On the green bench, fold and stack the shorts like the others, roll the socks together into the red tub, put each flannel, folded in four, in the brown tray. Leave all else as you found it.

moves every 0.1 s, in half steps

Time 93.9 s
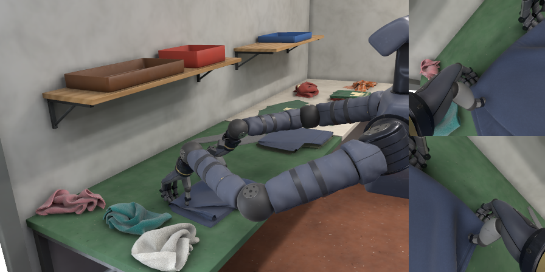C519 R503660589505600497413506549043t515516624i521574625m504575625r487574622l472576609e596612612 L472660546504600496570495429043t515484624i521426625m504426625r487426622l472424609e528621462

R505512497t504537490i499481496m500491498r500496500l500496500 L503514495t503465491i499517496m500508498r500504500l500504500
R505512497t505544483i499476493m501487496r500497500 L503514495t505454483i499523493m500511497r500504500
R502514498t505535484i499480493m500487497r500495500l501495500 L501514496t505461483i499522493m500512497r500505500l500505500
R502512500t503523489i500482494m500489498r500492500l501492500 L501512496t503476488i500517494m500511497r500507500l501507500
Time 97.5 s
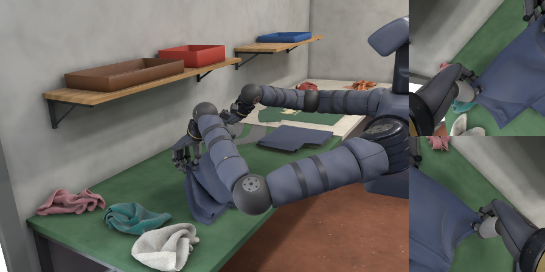C519 R515625581505600497413506549000t522545621i522561627m502556625r487551622l472552609e597597618 L485625537504600497570495429000t521455621i522438627m504442626r488449622l472447609e525610452

R533432479t500534479 L531432480e494462488
R533432479r501498499 L533432481e494460490
R535430481l500499500 L535430479
R537430482i498468485e505438503 L537430482
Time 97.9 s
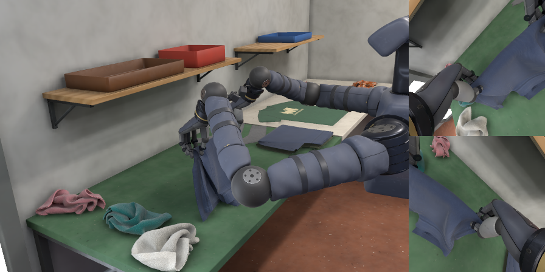C519 R522610577505600497413505549000t522545621i521561627m502555625r487550622l473551609e597590618 L492610533504600497570495429000t521455621i522438627m504442626r488449622l472447609e524603450

R537432482m503487493e511418505 L536432484
R536436486e519414506 L536438486
R533444489e523420505 L533442489
R528450494e524430503 L530450494e494460509
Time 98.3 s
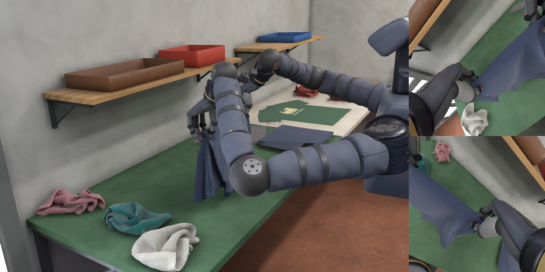C519 R530596573505600497413505549000t522545621i521561627m505555625r488550622l472551609e600574620 L500596530504600497570495429000t521455621i522438627m504442626r488449622l472447609e523596450

R525456499e522440501 L527458500e497454503
R525462508e525452506 L523464505e499456506
R527468516 L526468514e498456518
R529474525 L529472525e499454522
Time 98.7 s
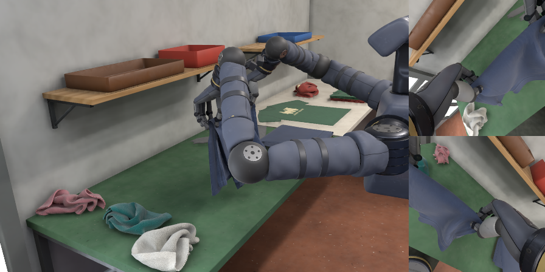C519 R534588574505600497413506549000t523545621i521561627m506555625r488550622l472551609e606565621 L504589530504600497570495429000t521455621i522438627m504442626r488449622l472447609e523588451

R531476534e540472521 L531476534e498458526
R534480538e548468523 L534480538e497462532
R528484531e537478518 L528486531e500466527
R515496516 L513494515
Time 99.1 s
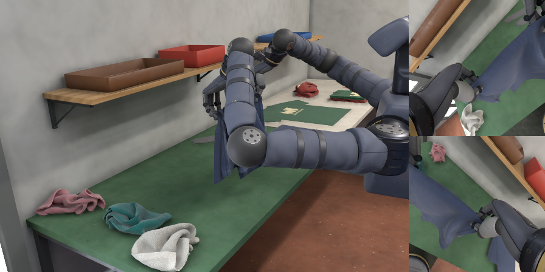C519 R542583582505600497413506549000t523545621i521561627m506555625r488550622l472551609e614561626 L512583538504600496570494429000t521455621i522438627m504442626r488449622l472447609e523581456

hold
hold
hold
R502500500 L502502498
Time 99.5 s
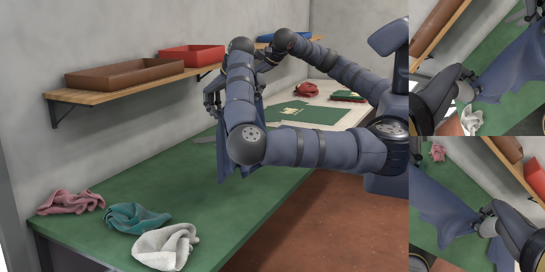C519 R542583582505600497413506549000t523545621i521561627m506555625r488550622l472551609e614561627 L511583538504600496570495429000t521455621i522438627m504442626r488449622l472447609e523581457

hold
R502498500
hold
R502500500
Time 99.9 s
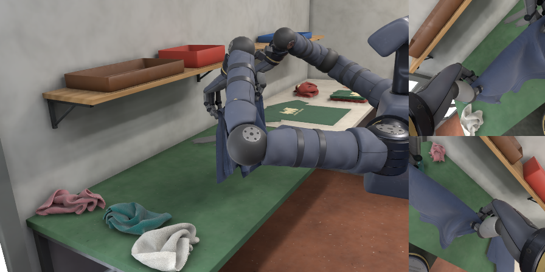C519 R542582582505600497413506549000t523545621i521561627m506555625r488550622l472551609e614561627 L512583538504600497570495429000t521455621i522438627m504442626r488449622l472447609e523581456

hold
L502500500
hold
hold
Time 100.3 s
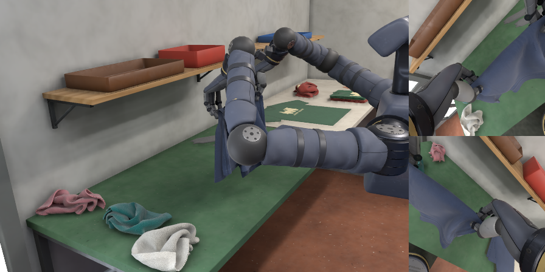C519 R542582582505600497413506549000t523545621i521561627m506555625r488550622l472551609e614561627 L512583538504600496570495429000t521455621i522438627m504442626r488449622l472447609e523581456

hold
hold
hold
hold
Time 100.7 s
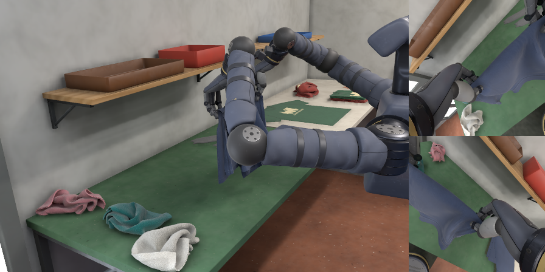C519 R542582582505600497413506549000t523545621i521561627m506555625r488550622l472551609e614561627 L512583538504600496570495429000t521455621i522438627m504442626r488449622l472447609e523581456

hold
hold
hold
hold
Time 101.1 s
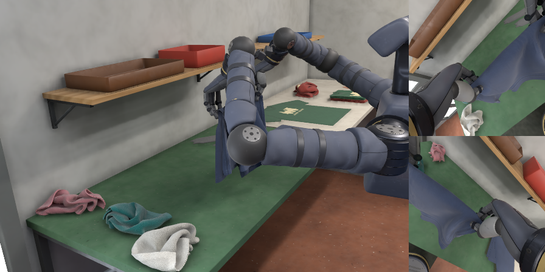C519 R542582582505600497413506549000t523545621i521561627m506555625r488550622l472551609e614561627 L512583538504600496570495429000t521455621i522438627m504442626r488449622l472447609e523581456

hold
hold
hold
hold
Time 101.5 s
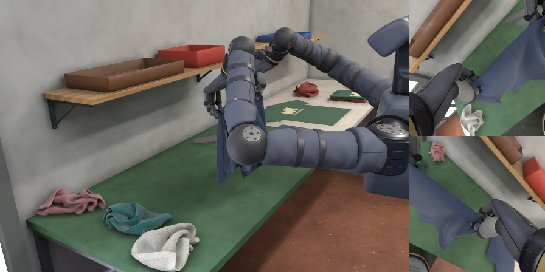C519 R542582582505600497413506549000t523545621i521561627m506555625r488550622l472551609e614561627 L512583538504600496570495429000t521455621i522438627m504442626r488449622l472447609e523581456

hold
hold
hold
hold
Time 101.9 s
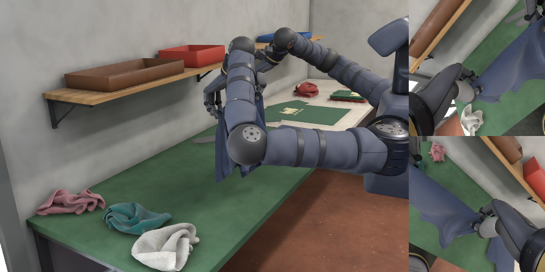C519 R542582582505600497413506549000t523545621i521561627m506555625r488550622l472551609e614561627 L512583538504600496570495429000t521455621i522438627m504442626r488449622l472447609e523581456

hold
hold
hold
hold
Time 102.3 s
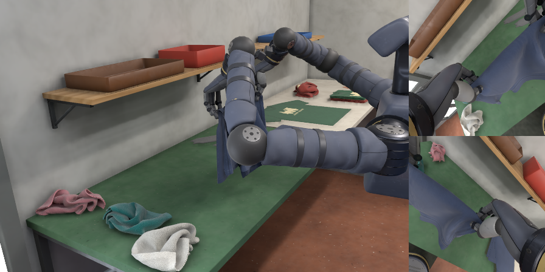C519 R542582582505600497413506549000t523545621i521561627m506555625r488550622l472551609e614561627 L512583538504600496570495429000t521455621i522438627m504442626r488449622l472447609e523581456

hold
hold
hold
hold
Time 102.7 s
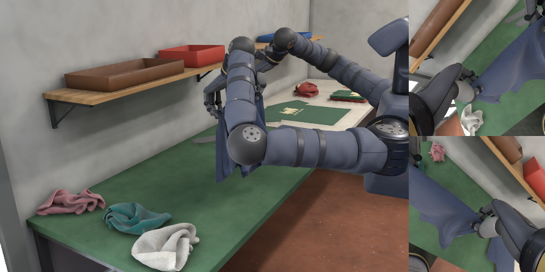C519 R542582582505600497413506549000t523545621i521561627m506555625r488550622l472551609e614561627 L512583538504600496570495429000t521455621i522438627m504442626r488449622l472447609e523581456

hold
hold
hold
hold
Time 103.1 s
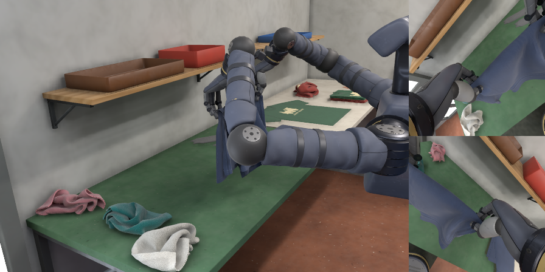C519 R542582582505600497413506549000t523545621i521561627m506555625r488550622l472551609e614561627 L512583538504600496570495429000t521455621i522438627m504442626r488449622l472447609e523581456

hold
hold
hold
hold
B500500498
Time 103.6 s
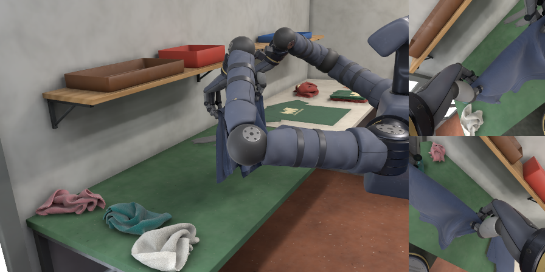C519 R542582582505600497413506549000t523545621i521561627m506555625r488550622l472551609e614561627 L512583538504600496570495429000t521455621i522438627m504442626r488449622l472447609e523581456

B500500492
B500500485
B500500477
L502502502 B500500470
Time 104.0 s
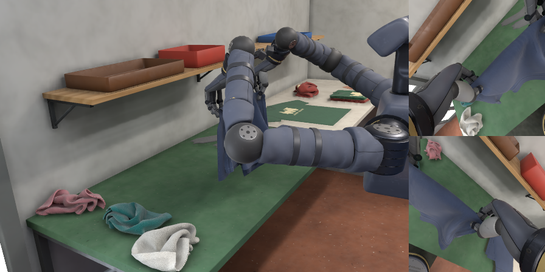C519 R545582586505600497415506552000t522545621i521561627m506555625r488550622l472551609e619561628 L513583543504600496567495426000t521455621i522438627m504442626r488449622l472447609e521581461

L502502502 B500500463
R502500502500502500500 B500500458
B500500452
R504502501 L502500500m501514493 B500500445
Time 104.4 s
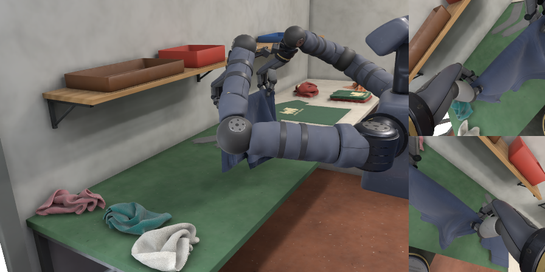C519 R556582598505600496422506563000t522545621i521561627m506555625r488550622l472551609e634561630 L519583560504600496558495418000t522454621i522438627m504442626r488449622l472447609e517581477

B500500439
B500500435
B500500431
L502502500 B500500427
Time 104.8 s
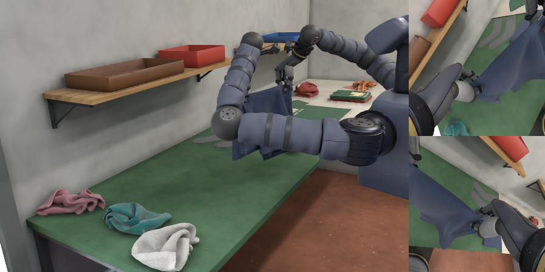C519 R575582614504600496436506576000t522545621i521561627m506555625r488550622l472551609e659561630 L532583583503600495541494409000t522454621i522438627m504443626r488449622l472447609e514581503

B500500423
R502500500 B500500420
B500500417
Lt499468480 B500500416
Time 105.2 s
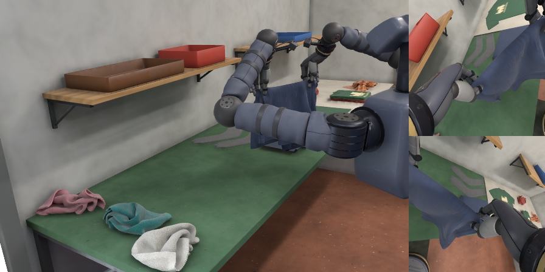C519 R603582628503600495456506589000t522545621i521561627m506555625r488550622l472551609e688561624 L553583609502600495518494402000t523454621i522438627m504443626r488449622l472447609e517581534

B500500415
B500500414
L500500498 B500500414
B500500415
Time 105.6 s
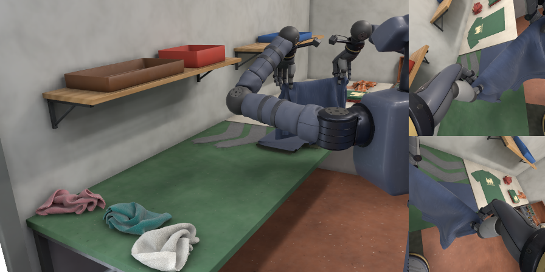C519 R631582635502600494477506597000t522545621i521561627m506555625r488550622l472551609e716561610 L578583627500600494496494400000t523454621i522438627m504443626r488449622l472447609e528581566

Li497531486 B500500416
B500500417
Ll500501500 B500500420
B500500424
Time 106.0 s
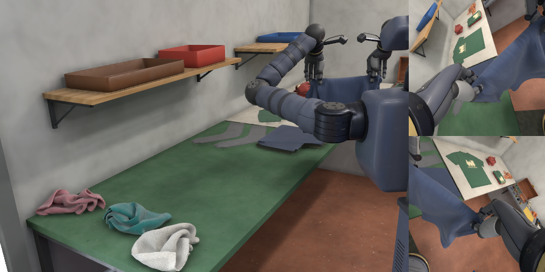C519 R667582634500600494504506600000t522545621i521561627m506555625r488550622l472551609e740561590 L614583641499600495469494405000t523454621i521438627m504444626r488449622l472447609e547581593

B500500428
Lr500501500 B500500431
B500500436
B500500441
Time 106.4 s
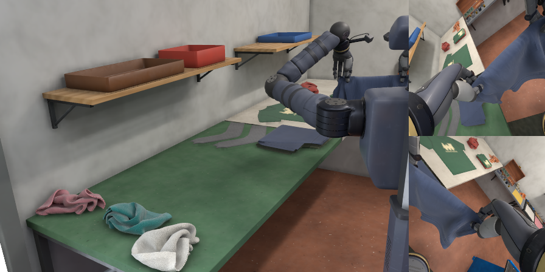C519 R693582627499600494524506597000t522545621i521561627m506555625r488550622l472551609e755561569 L643583645498600495450494413000t524453621i521438627m504444626r488450622l472448609e567581612

B500500447
L496500499 B500500453
Lm501513493 B500500460
R498500500 B500500466
